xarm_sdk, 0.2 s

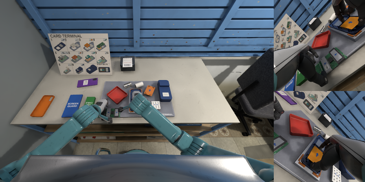R 419 5 47, 1 0 -100, 100 1 1, 37, tips 15 11 124, 15 83 125, 7 43 74. L 372 185 33, 1 1 -100, -100 -2 -1, 37, tips 15 -12 112, 15 -83 113, 6 -44 74. Base. Head 0 54. Camera 120 0 599, 58 0 -81, 0 -100 0
right.set_servo_cartesian([419.2, 5.3, 46.9, 179.2, -0.1, 90.8])
right.set_gripper_position(328)
right.move_thumb(14.8, 11.0, 124.3)
right.move_index(15.2, 82.8, 125.4)
right.move_middle(6.7, 43.3, 73.7)
left.set_servo_cartesian([372.1, 185.4, 33.4, -179.6, 0.4, -89.1])
left.set_gripper_position(324)
left.move_thumb(14.8, -11.5, 112.3)
left.move_index(15.1, -82.6, 112.9)
left.move_middle(6.4, -43.8, 74.1)
base.move(0.0, 0.0, 0.0)
head.move(0.0, 54.4)

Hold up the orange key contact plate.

right.set_servo_cartesian([419.3, 5.3, 46.8, 179.2, -0.1, 90.8])
right.set_gripper_position(315)
right.move_thumb(14.8, 13.6, 124.3)
right.move_index(15.2, 80.4, 125.4)
right.move_middle(6.7, 43.3, 73.8)
left.set_servo_cartesian([372.1, 185.4, 33.3, -179.6, 0.4, -89.1])
left.set_gripper_position(320)
left.move_thumb(14.8, -11.5, 112.4)
left.move_middle(6.4, -43.8, 73.4)
base.move(-0.1, 0.0, 0.0)
